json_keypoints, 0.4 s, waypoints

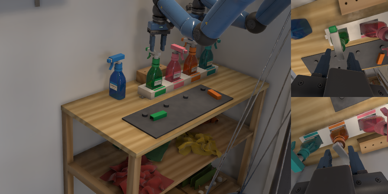R 584 -194 234, 0 0 -100, 17 99 0, 42. L 588 85 233, 0 0 -100, -45 -90 0, 42. Base. Camera -515 1377 828, 59 -67 -45, -72 -69 7
{"right": {"points": [584.4, -193.5, 354.2, 579.1, -224.2, 234.2, 589.5, -163.3, 234.1]}, "left": {"points": [588.2, 85.3, 352.9, 574.6, 57.7, 232.8, 602.1, 113.1, 232.9]}, "base": [0.0, 0.0, 0.000]}

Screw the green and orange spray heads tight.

{"right": {"points": [583.8, -193.3, 338.1, 581.1, -208.8, 218.1, 586.3, -178.4, 218.0]}, "left": {"points": [588.4, 85.3, 337.5, 581.7, 71.6, 217.5, 595.5, 99.1, 217.5]}, "base": [0.1, -0.1, 0.000]}
